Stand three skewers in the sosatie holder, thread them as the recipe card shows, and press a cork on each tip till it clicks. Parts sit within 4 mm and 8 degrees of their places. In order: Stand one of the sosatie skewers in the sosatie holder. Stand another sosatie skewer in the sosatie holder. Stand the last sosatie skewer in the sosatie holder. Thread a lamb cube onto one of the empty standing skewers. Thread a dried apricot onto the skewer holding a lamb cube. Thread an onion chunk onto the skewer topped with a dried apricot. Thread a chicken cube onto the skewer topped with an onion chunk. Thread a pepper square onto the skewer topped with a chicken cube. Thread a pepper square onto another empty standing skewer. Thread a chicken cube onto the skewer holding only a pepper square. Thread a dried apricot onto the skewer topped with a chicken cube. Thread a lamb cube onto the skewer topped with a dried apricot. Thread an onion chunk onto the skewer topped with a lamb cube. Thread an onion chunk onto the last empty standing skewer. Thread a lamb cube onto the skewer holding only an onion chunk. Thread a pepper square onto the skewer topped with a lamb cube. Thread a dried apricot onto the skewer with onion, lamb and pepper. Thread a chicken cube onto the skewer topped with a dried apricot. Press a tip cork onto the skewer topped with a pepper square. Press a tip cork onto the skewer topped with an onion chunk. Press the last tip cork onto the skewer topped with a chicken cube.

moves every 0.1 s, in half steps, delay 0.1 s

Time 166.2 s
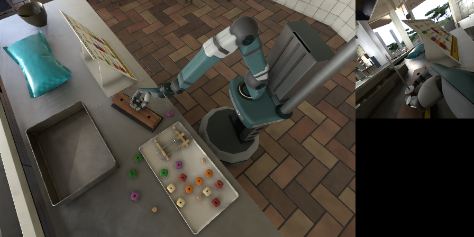C564 R442688359439535429425503566014t515527624i516567626m507543569e555607388

hold
Rm499500502
R505500504
R515498514500502500500m500500501
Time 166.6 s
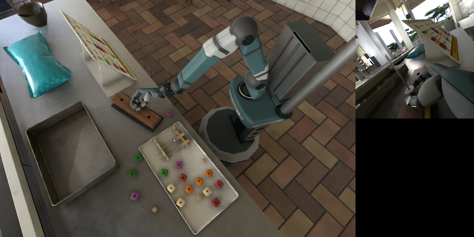C564 R443688359439535429425503566014t515526625i516567626m506543573e555607388

R525492523499504498500
R534488528500504494500
R533482517503502488500
R525474499505498483500
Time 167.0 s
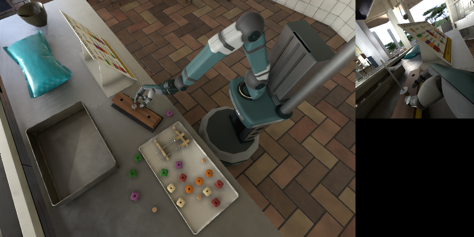C564 R448687364438537431427505568014t515527625i516567626m507543574e560604390

R520474481506496477500
R519478474507494473500
R522484471508492471500
R523486469508492469500
